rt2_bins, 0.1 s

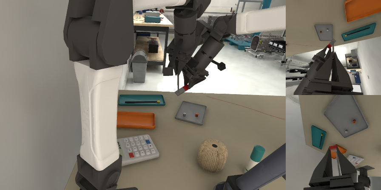R 406 -39 132, 20 41 -89, -85 -39 -37, 19. L 329 42 216, 47 -27 -84, 66 74 12, 5. Camera -204 250 425, 87 -16 -47, -16 -99 3

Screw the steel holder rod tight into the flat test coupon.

0 128 128 128 128 128 128 225 129 128 128 152 118 88 255
